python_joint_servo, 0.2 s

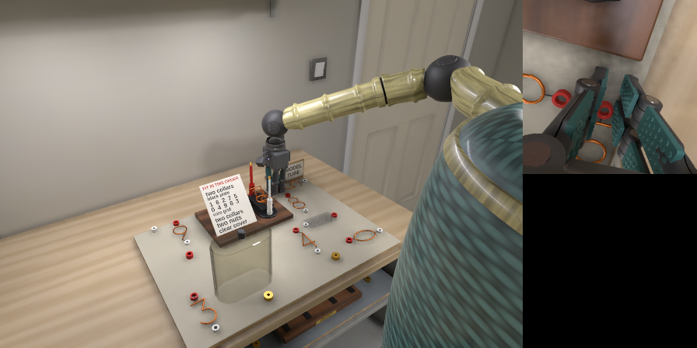R joints 98 19 65 81 -78 -70 -41, 835 14 31, 0 0 -100, 99 17 0, 16. Torso joints 677. Base. Camera -105 398 648, 82 -29 -49, -34 -94 -2
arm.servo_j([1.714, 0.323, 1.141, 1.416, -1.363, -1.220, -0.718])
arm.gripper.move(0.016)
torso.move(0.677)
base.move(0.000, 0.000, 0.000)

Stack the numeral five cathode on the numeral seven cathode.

arm.servo_j([1.719, 0.331, 1.154, 1.425, -1.365, -1.234, -0.715])
arm.gripper.move(0.009)
